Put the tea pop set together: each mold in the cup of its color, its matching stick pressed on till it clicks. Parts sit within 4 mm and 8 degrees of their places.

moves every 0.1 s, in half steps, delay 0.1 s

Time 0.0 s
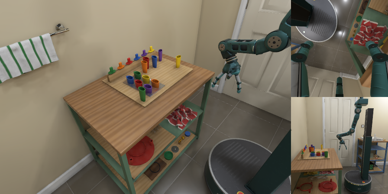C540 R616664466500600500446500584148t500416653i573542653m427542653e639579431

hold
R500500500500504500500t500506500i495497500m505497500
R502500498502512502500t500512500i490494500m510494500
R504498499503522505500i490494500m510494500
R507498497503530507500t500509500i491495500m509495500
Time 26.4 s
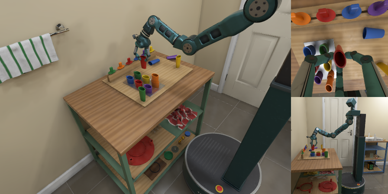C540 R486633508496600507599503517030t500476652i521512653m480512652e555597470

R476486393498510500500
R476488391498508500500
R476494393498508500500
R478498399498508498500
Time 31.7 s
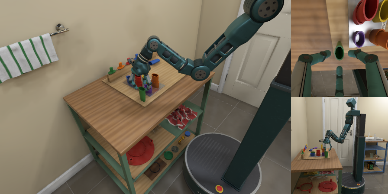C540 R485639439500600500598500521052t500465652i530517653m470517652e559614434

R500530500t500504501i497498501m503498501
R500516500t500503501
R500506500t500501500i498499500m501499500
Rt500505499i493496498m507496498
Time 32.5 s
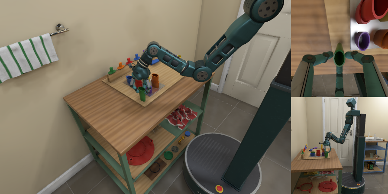C540 R485645439500600500598500521036t500473652i522513652m477513652e561616434

Rt500505500i496497500m504498500
Rt500502499i497498499m502499499
Rt500505498i493496497m506496498
Rt500508496i489494494m510494495
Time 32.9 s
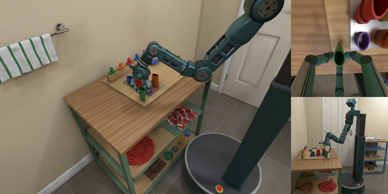C540 R485645439500600500598500521032t500475653i521512653m478512653e561616434

R500498500t500509496i488493494m511494495
R500478500
R499452504500498500500
R497424514
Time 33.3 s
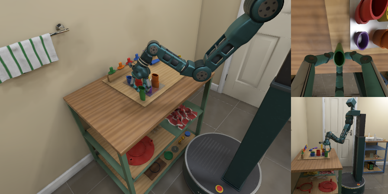C540 R485642439500600500598500521030t500476652i520511652m480512652e561616434

R496406530500496500500
R490406555
R487424579500496498500
R485450599500496498500
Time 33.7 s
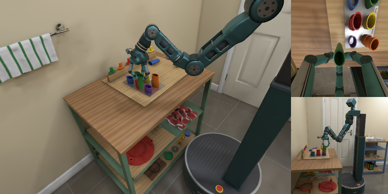C540 R484624447499600500597501523030t500476652i520511652m480512652e553609439

R483472611500496500500
R482490615500496500500
R482500615500496500500
R482506615500496500500
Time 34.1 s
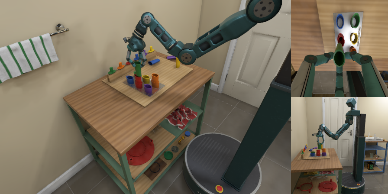C540 R480619470501600500596500526030t500476652i520511652m480512652e547601451

R482512613500496502500
R482530605500496502500
R485546589
R492552558502498500500
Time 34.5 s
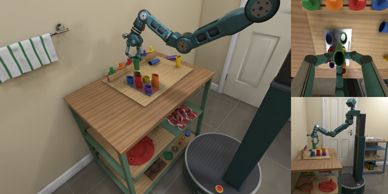C540 R476624492500600499596500529030t500476652i520511652m480512652e545591464

R497546526502498500500
R499530504
hold
hold
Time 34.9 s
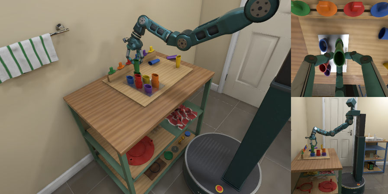C540 R476632498501600499595500530030t500476652i520511652m480512652e546589468

R498498500
hold
hold
R500512500502502502500
R502526500502504502500
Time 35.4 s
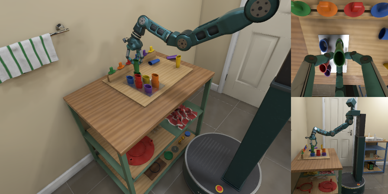C540 R475632498500600499595500530030t500476652i520511652m480512652e546589468

R502538498
R500540498500502500500
R500536500
R500532500
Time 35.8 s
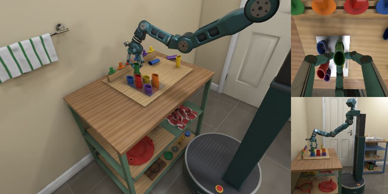C540 R476639498499600500596501528030t500476652i520511652m480512652e547592466

R500524500
R502518498
R500510500
R500504500
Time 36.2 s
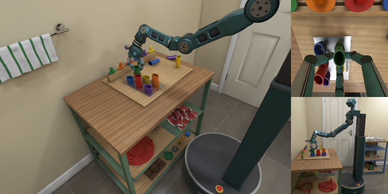C540 R476644498499600500596501528030t500476652i520511652m480512652e548593466

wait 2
Rt500504499i494497498m505497498
Rt500499500i499500500m501500500
Ri501500500m499500500
Rt500499500i501501500m499501500
Rt500498500i502501500m498501500
Rt500497500i502501500m497501500
Rt500492500i508504500m493504500
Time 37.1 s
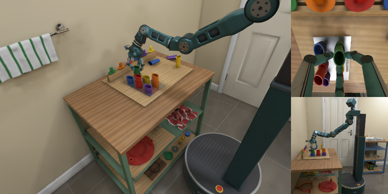C540 R476644498499600500596501528034t500474652i522513653m478513652e548593466

Rt500494500
hold
Ri502501500
hold
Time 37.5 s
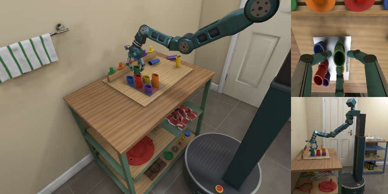C540 R476644498499600500596501528049t500467653i528516653m472516652e548593466

R500498500
R500488500
R500470500502502500500
R507458514509504498500
R521456537520506492500
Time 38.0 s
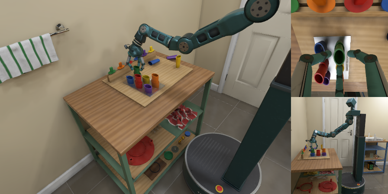C540 R476641498499600501596501527050t500467653i529517653m471517652e548593466

R532470560531508488500t500494500i505503500m495503500
R540490572535510487500t500489500i510506500m490506500
R543508577533510487500t500486500i513507500m487507500
R544512581533510487500
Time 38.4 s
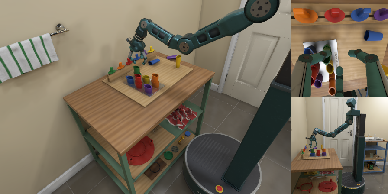C540 R482635509506598519597490521059t500462653i533519653m467519652e548594466

R544514581535508487500
R545518579535508487500t500498500
R543520578535508489500
R541520578535510489500
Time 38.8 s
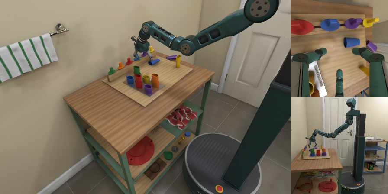C540 R491638526517590541597477511079t500452653i542524653m458524652e551596467

R541528576535510489500
R538534571533508489500
R531538556529506490500
R517534534522504492500
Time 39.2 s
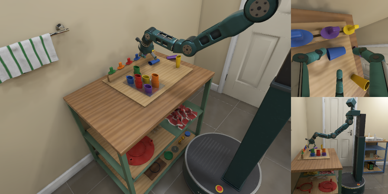C540 R500643543527575560595468497080t500452653i542524653m458524652e553598468

R507526516513504495500
R501512504
hold
hold
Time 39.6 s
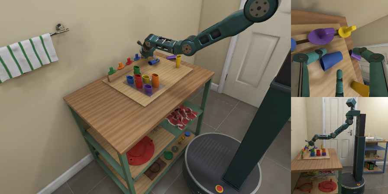C540 R502648548532567567593465491080t500452653i542524653m458524652e553597468

hold
R500516500
R498530498
R500534498
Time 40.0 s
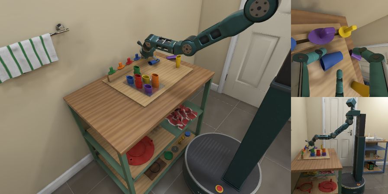C540 R503649548532568567593465491080t500452653i542524653m458524652e553597468

R500530498
R500526500
R500520500t500503500i498499500m502499500
R498512502i496497499m504498500
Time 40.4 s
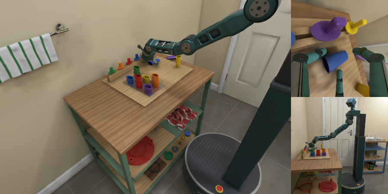C540 R503656547532567566593465491080t500452653i542524653m458524652e552596468

Rt500502500i498499500m502499500
R500504500t500501500
Rt500505499i495497499m505497499
R500506500t500509498i490494498m509495498
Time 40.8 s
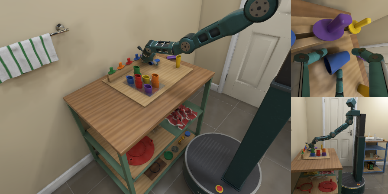C540 R502658548532567567593465491075t500454653i540523653m460523652e551594469

R500506500t500510498i487493497m512493498
Rt500509499i489494498m511494498
Rt500508499i492495498m509495498
Rt500509499i494497499m509495499
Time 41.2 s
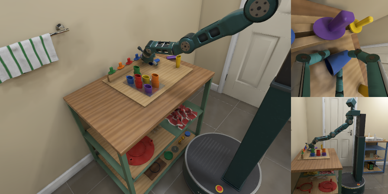C540 R502659547532568566593465491054t500462651i528516650m469518651e551594469

Rt500510499i495497500
Rm510494498
Rt500509498i497498500
Rm511493497
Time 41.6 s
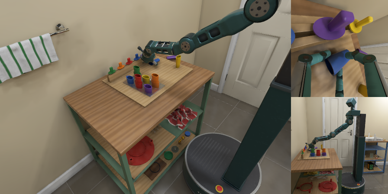C540 R503658547532568567593465491048t500465652i522513650m469518652e551594469

hold
R500498500
R500484500500500502500
R502470500497502504500
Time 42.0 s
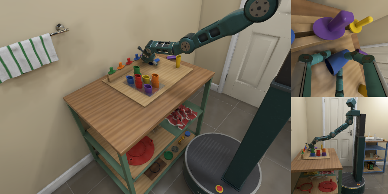C540 R503658547532568567593465491046t500465652i520512649m470518652e551594469

R504466499489506512500
R505468497479510520500
R506474493475508523500
R502476488474506525500
